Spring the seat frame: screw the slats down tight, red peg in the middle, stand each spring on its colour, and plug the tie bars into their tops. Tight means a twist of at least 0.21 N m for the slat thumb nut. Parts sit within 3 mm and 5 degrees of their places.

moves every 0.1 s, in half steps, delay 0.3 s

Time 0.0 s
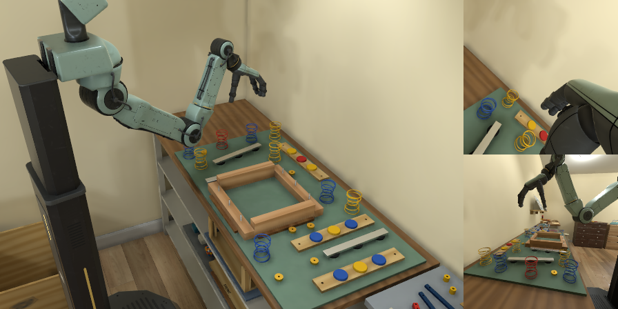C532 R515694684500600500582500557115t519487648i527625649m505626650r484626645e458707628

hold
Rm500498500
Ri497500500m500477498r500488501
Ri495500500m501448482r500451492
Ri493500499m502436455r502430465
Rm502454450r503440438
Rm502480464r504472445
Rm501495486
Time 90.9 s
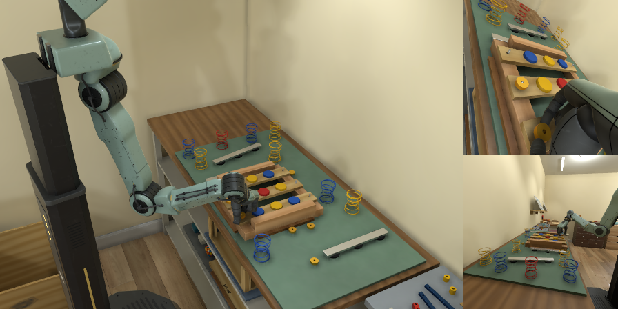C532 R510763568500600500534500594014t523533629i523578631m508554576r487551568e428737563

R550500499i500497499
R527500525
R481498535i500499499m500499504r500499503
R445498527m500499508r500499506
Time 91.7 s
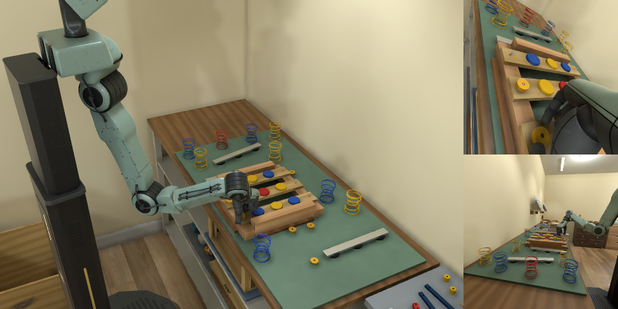C532 R507763570500600500533500594018t522530629i523581630m508553582r487549572e425738564

R550500502i500498500r500500503
R522498526i501496499
R479498534i500499500
R447498526m500500501r500500501
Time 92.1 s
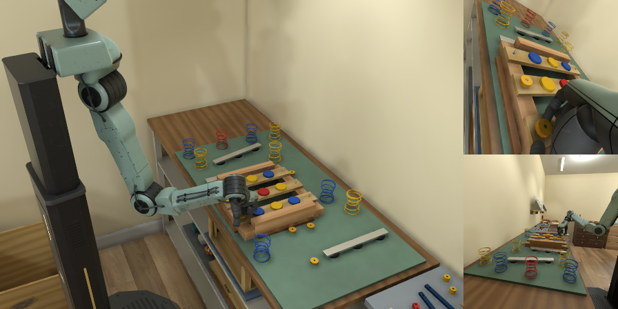C532 R513763565500600500533500594017t523531628i523583631m508552588r487548578e432736562

R449500499t501501500
R476502476
R523502467
R555500473
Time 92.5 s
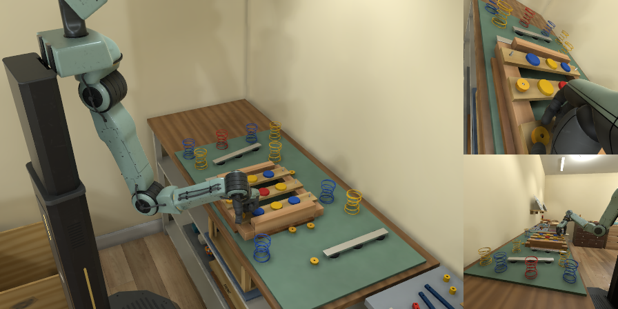C532 R507763570500600500533500594017t522531629i523581630m508552589r487548579e425738564

R550500499
R522500526
R479498534
R447498526
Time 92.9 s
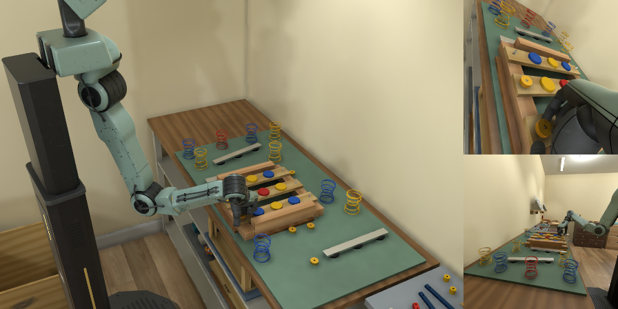C532 R513763565500600500533500594018t522531628i523583631m508552589r487548580e432736562

R450500501
R476502476
R521502466
R556500474
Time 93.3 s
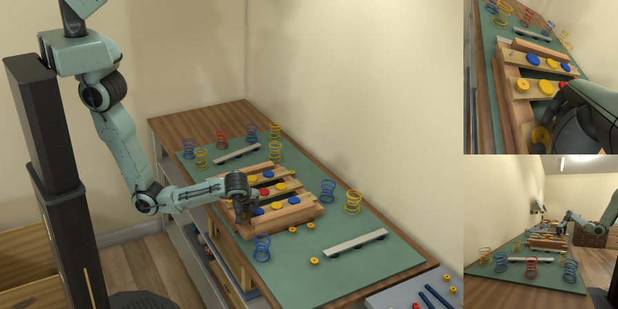C532 R507763570500600500533500594017t521530629i523581631m508552589r487548580e426738564

R551500501
R524500524
R479498534
R445498527
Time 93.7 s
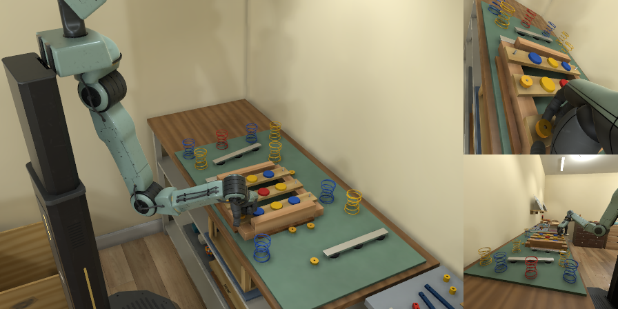C532 R513763565500600500533500594018t522531629i523583631m508552589r487548580e432736562

R449500499
R476502476t502502499
R523502467
R555500473
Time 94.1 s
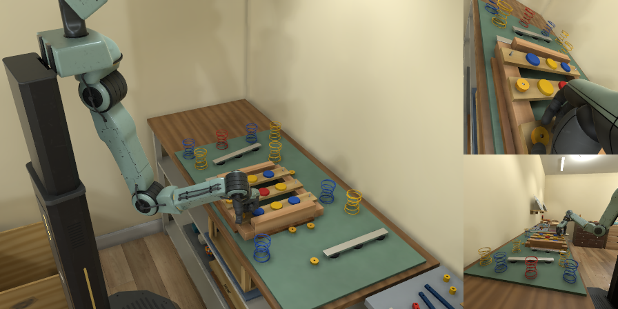C532 R507763570500600500533500594017t521530629i523581631m508552589r487548580e425738564

R550500499
R522500526
R479498534
R447498526
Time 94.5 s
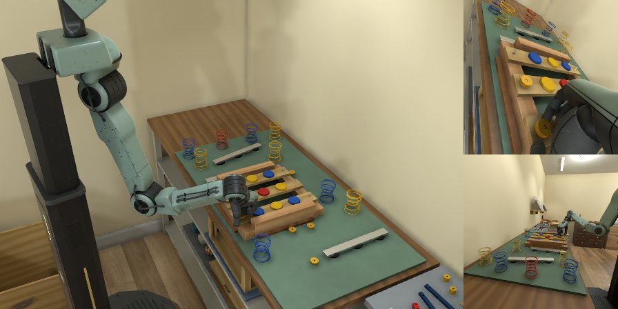C532 R513763565500600500533500594017t522532628i523583631m508552589r487548580e432736562

R450500501t501501500
R476500476
R521500466
R555502473
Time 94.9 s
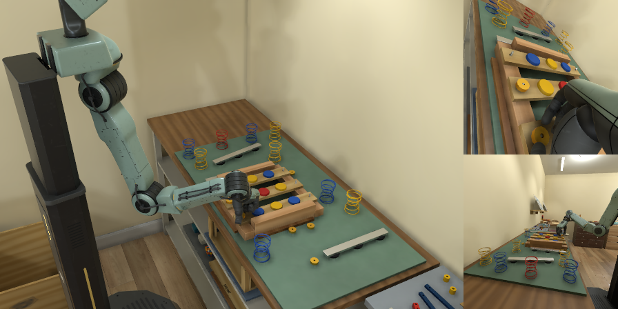C532 R507763570500600500533500594017t522530629i523581631m508552589r487548580e425738564

R551500501
R524500524
R479500534
R445498527
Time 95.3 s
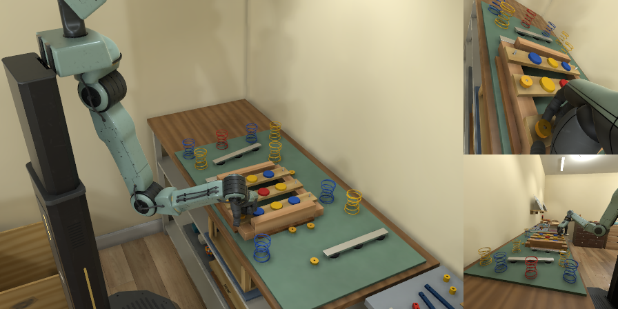C532 R513763565500600500533500594017t522531629i523583631m508552589r487548580e432736562

R449498499
R478500474t502502499
R523502467
R554502476
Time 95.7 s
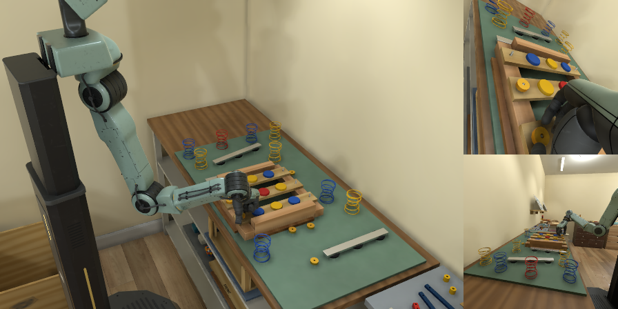C532 R507763570500600500533500594017t521530629i523581631m508552589r487548580e425738564

R551500501
R524500524
R477498533
R444498526
